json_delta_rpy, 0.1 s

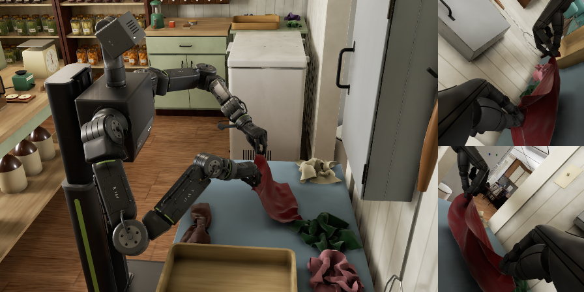R 502 -110 927, 33 23 -91, 76 51 40, 0, tips 11 36 105, 19 38 104, 3 44 106, -9 36 47, -18 35 43. L 514 77 932, 30 -28 -91, -66 63 -41, 0, tips 12 -39 105, 21 -39 105, 2 -40 105, -8 -36 46, -18 -35 42. Base. Camera 561 -1253 1675, -13 87 -47, 99 13 -3

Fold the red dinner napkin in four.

{"right": {"position": {"x": -2.6, "y": -5.7, "z": 11.9}, "rotation": {"roll": 1.0, "pitch": -1.3, "yaw": 0.0}}, "left": {"position": {"x": -3.4, "y": -5.1, "z": 11.2}, "rotation": {"roll": -1.2, "pitch": -1.2, "yaw": 0.0}}}
